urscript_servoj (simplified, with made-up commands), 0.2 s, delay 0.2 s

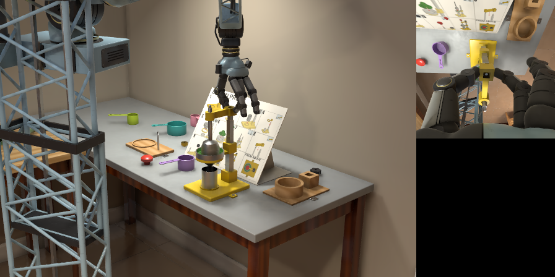R joints 94 68 64 125 93 -61 -44, 421 -362 297, -5 -5 -100, -35 -93 6, 24, tips 0 -23 175, 30 94 176, 0 25 177, -30 94 176. Torso joints 772. Base. Camera -1373 -1223 851, 84 44 -32, 47 -88 1
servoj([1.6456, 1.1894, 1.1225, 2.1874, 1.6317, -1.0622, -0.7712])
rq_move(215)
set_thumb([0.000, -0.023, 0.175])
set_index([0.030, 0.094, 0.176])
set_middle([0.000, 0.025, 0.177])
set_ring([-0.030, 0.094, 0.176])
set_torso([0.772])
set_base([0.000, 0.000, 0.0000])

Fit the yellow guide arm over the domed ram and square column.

servoj([1.6364, 1.2011, 1.1038, 2.1815, 1.6149, -1.0549, -0.7639])
rq_move(239)
set_thumb([0.000, 0.015, 0.154])
set_middle([0.000, -0.034, 0.136])
set_base([0.000, 0.000, 0.0001])
